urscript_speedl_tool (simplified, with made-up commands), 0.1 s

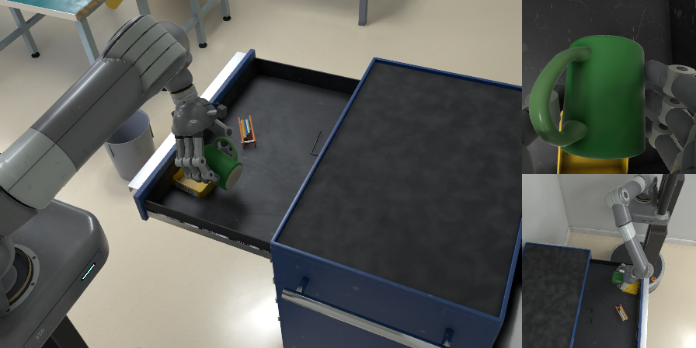R -197 970 937, 26 89 -36, -55 -17 -82, 70, tips 0 -51 176, 30 40 178, 0 42 178, -30 38 178. Camera 1062, -6 73 68, 100 9 0

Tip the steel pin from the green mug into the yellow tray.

speedl(in_tool([-0.026, -0.001, 0.006, -0.08, 0.49, 0.06]), a=5)
rq_move(162)
set_thumb([0.000, 0.000, 0.000])
set_index([0.000, 0.000, 0.000])
set_middle([0.000, 0.000, 0.000])
set_ring([0.000, 0.000, 0.000])
